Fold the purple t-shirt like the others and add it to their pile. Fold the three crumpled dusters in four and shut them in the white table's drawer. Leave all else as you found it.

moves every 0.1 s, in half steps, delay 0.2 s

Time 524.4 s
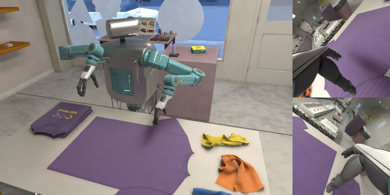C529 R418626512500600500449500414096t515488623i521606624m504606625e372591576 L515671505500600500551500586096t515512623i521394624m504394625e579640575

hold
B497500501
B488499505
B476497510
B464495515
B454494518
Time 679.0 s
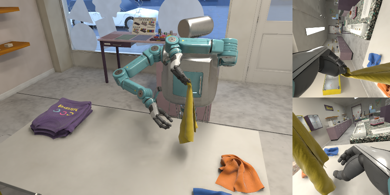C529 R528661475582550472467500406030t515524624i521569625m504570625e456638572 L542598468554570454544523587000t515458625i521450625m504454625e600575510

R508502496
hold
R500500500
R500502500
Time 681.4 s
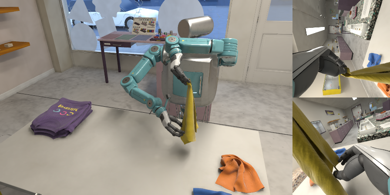C529 R541664465585542470467500406030t515524624i521569625m504570625e467644562 L542598468554570454544523587000t515458625i521451625m504454625e600575510

R502492496
R502492496
R500494498
hold
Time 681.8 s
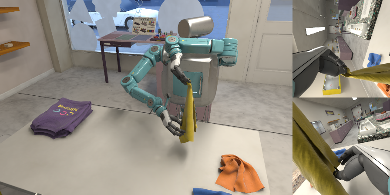C529 R542662464585542470467500406030t515524624i521569625m504570625e468643561 L542598468554570454544523587000t515458625i521451625m504454625e600575510

hold
hold
hold
hold
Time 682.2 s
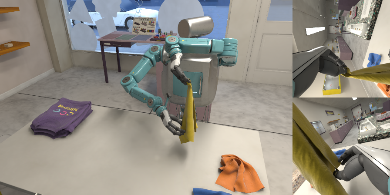C529 R542662464585542470467500406030t515524624i521569625m504570625e468642561 L542598468554570454544523587000t515458625i521451625m504454625e600575510

hold
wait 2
R502500502i500499500m500498500
R502500504t500505499i500496499
R502500504t502518496i499488497m500494498
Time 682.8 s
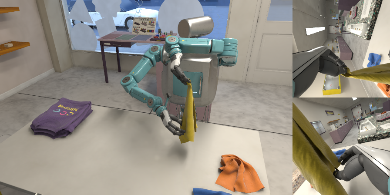C529 R542662464585542470467500406030t515524624i521569625m504570625e468642561 L542598468554570454544523587000t515458625i521451625m504454625e600575510

R500500504t503530490i499481494m500490497
R500500504t503530488i499481493m500489496
R502500504t502518493i500488496m500492498
Rt499483506i501509504m500502503
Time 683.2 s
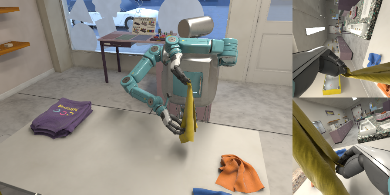C529 R542662465585542470467500406000t516544619i520556622m504560622e467643562 L542598468554570454544523587000t515458625i521451625m504454625e600575510

R502500504t500494503i500502501m500503502
R502500504t501509497i499491497m500497500
R502500504t503528487i499480492m501490496
R502500504
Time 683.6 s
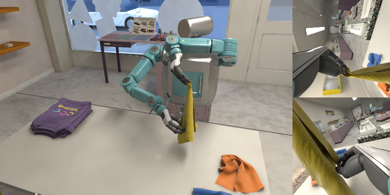C529 R542662465585542470467500406007t516537622i521560624m504560624e467644562 L542598468554570454544523587000t515458625i521451625m504454625e600575510

R502500504t499489504i501507502m500501503
R502500504t500495503i500502501m499503503
R502500504t501508498i500492498m500498500
Rt503525488i499482493m500492496
